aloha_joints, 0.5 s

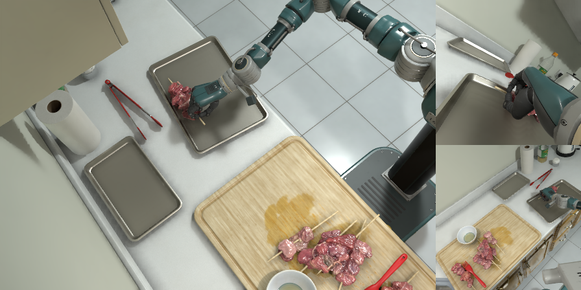R joints 87 90 -104 96 18 -19 83, 580 -515 39, 51 -5 -86, 82 -27 50, 0, tips 17 39 106, 19 51 109, 6 44 66, -10 42 59, -22 41 54. Torso joints 663. Camera 819 94 1248, -18 -37 -91, -79 60 -9
[1.520, 1.563, -1.813, 1.680, 0.314, -0.337, 1.442, 0.00, 0.017, 0.039, 0.106, 0.019, 0.051, 0.109, 0.006, 0.044, 0.066, -0.010, 0.042, 0.059, -0.022, 0.041, 0.054, 0.663]

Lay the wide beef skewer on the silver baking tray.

[1.501, 1.639, -1.828, 1.726, 0.275, -0.255, 1.396, 0.00, 0.022, 0.057, 0.095, 0.024, 0.033, 0.094, 0.006, 0.044, 0.066, -0.011, 0.042, 0.058, -0.021, 0.041, 0.052, 0.663]
